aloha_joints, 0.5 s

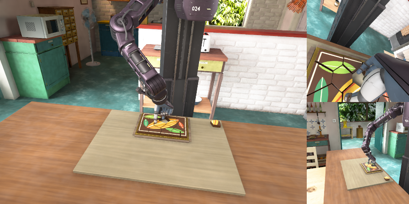R joints 40 46 -85 77 92 -59 -112, 341 -223 39, 12 -13 -98, -67 72 -17, 31, tips 13 10 104, 12 69 105, 5 37 62, -8 33 54, -18 33 50. Torso joints 926. Base. Camera 1005 -397 497, -86 18 -48, 19 98 4
[0.706, 0.811, -1.488, 1.336, 1.606, -1.033, -1.953, 0.38, 0.013, 0.010, 0.104, 0.012, 0.069, 0.105, 0.005, 0.037, 0.062, -0.008, 0.033, 0.054, -0.018, 0.033, 0.050, 0.926, 0.000, 0.000, 0.000]

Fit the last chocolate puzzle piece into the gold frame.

[0.711, 0.805, -1.465, 1.294, 1.682, -1.089, -2.025, 0.39, 0.013, 0.010, 0.104, 0.013, 0.068, 0.105, 0.005, 0.037, 0.062, -0.008, 0.034, 0.055, -0.018, 0.033, 0.049, 0.926, 0.000, 0.000, 0.000]
